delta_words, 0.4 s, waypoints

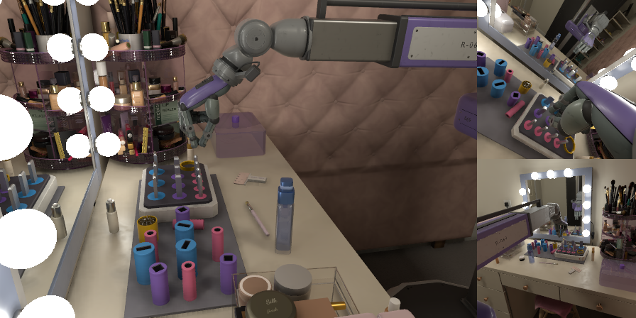R -79 276 736, 0 100 0, -99 0 -14, 0, tips 15 42 122, 24 59 122, 6 52 123, -9 32 78, -18 32 70. Camera 447, 0 40 92, 100 0 0

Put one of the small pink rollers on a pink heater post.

R left 4 down 8 near 16 tipaway 0 open 19t500487500i500507501m500513500r500500499l500500501
